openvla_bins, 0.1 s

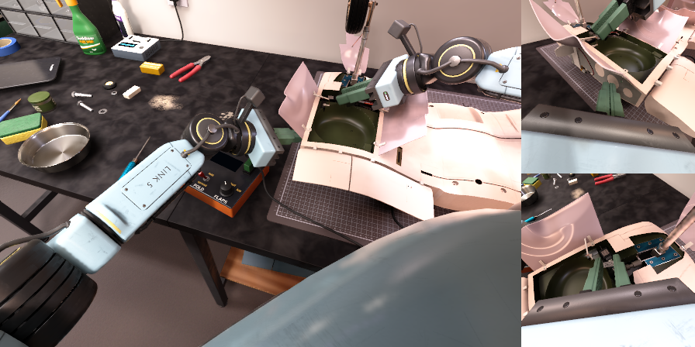R 188 -172 577, -64 4 76, 55 -67 50, 19. L 76 -80 561, 84 -10 53, 38 81 -45, 0. Camera 1324, 0 -64 -77

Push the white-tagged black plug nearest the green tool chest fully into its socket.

128 128 128 128 128 128 22 128 128 128 128 128 128 12
